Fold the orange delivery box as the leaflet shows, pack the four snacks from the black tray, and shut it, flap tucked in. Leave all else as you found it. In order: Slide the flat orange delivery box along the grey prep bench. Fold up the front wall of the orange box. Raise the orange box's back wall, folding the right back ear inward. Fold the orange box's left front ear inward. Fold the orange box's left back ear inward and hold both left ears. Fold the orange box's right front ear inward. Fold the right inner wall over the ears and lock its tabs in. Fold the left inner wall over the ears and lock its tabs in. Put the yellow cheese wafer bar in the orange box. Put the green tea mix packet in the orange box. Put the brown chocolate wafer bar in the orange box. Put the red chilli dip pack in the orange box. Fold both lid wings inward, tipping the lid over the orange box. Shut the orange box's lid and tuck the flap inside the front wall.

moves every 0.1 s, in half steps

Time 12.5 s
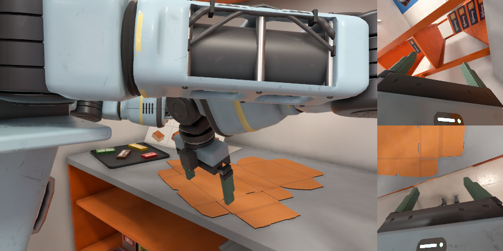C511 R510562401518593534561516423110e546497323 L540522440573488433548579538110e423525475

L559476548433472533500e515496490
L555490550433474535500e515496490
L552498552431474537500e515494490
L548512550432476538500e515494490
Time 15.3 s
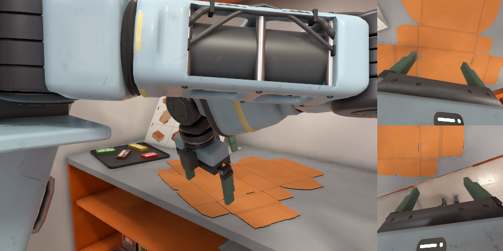C511 R510562401518593534561516423110e546497323 L529560483528596507535496406110e438491470

L475488516501490513500e503484498
L479492511502492511500e500488500
L485492510500494507500e500490500
L490498506499496506500
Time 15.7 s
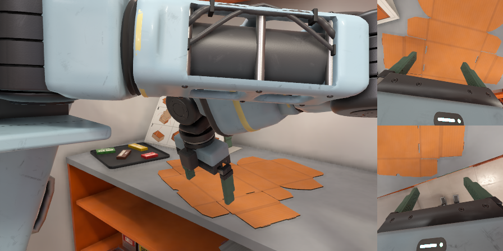C511 R510562401518593534561516423110e546497323 L524558486520598508541500409110e438488470

L495498503
hold
hold
R505502504500502500479 L501504502500500500490
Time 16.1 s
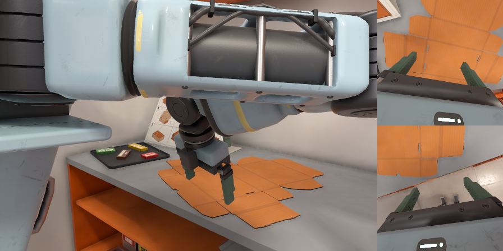C511 R510562401518593534561516423110e546497323 L523557486519598508542500409110e438488470

R527510523494506502500 L504522502
R550520546490508504460 L505542504500500500490
R562524558488510503500 L506552506
R564524557488512503468e495498548 L506550506500500500491
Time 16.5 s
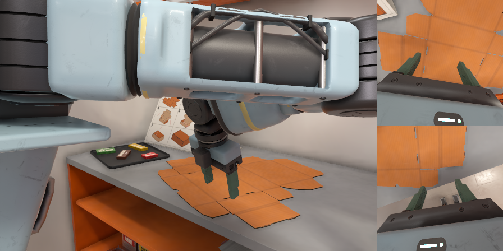C511 R519566409518595527557512418068e546497329 L524565487518598508542500409091e440494468

R561522556489512502500e493498552 L505550504
R561520556489512502472e491504553 L503550505502500499492
R562522558488510503500e488508555 L505550504
R562520558489510502474e484510560 L504544507
